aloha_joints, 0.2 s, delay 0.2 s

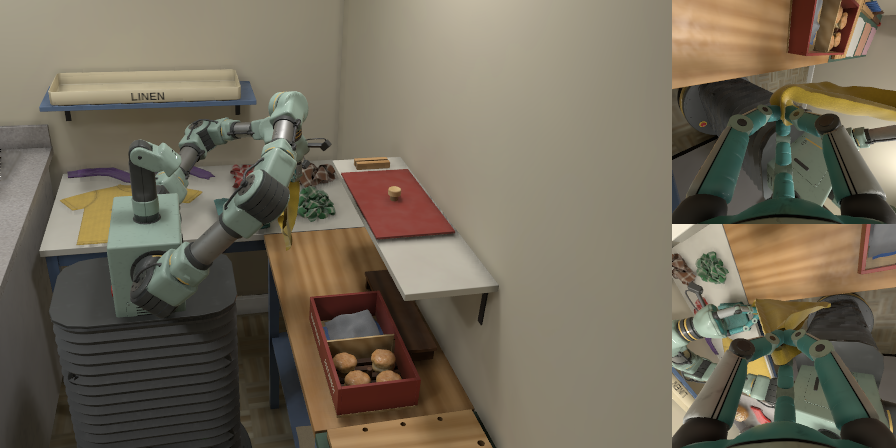R joints 138 17 -90 82 -76 103 -6, 404 39 411, 11 38 -92, -66 -67 -35, 0, tips 0 -6 148, 5 2 148, -6 6 149. L joints 121 67 -98 110 -63 84 -37, 402 206 251, 1 -73 -69, 56 -57 61, 2, tips 0 7 147, 8 -6 148, -7 -6 149. Torso joints 208. Base. Camera 127 -1540 1156, 22 85 -49, 97 -22 4
[2.106, 1.178, -1.714, 1.929, -1.105, 1.468, -0.648, 0.01, 0.000, 0.007, 0.147, 0.008, -0.006, 0.148, -0.007, -0.006, 0.149, 2.414, 0.288, -1.565, 1.429, -1.335, 1.791, -0.108, 0.00, 0.000, -0.006, 0.148, 0.005, 0.002, 0.148, -0.006, 0.006, 0.149, 0.208, 0.000, 0.000, 0.000]

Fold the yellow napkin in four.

[2.004, 1.173, -1.694, 1.994, -1.029, 1.320, -0.675, 0.13, 0.000, -0.012, 0.136, -0.017, 0.010, 0.130, 0.018, 0.010, 0.129, 2.512, 0.163, -1.683, 1.305, -1.400, 1.984, -0.253, 0.24, 0.000, 0.018, 0.132, -0.025, -0.015, 0.122, 0.024, -0.014, 0.123, 0.208, 0.000, 0.000, 0.000]
